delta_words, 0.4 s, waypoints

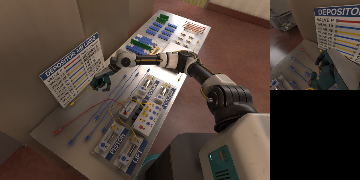R -137 672 460, -4 70 -71, -97 14 19, 11, tips 17 28 107, 18 66 108, 6 44 74, -10 40 66, -21 39 59. Base. Camera 1688, 6 81 58, 100 -7 0

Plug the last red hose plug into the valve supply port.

R up 1 near 9 tipaway 2 cw 5 tipright 1 open 1t500500500i500500500m499500500r500500500l500500500 B500500500
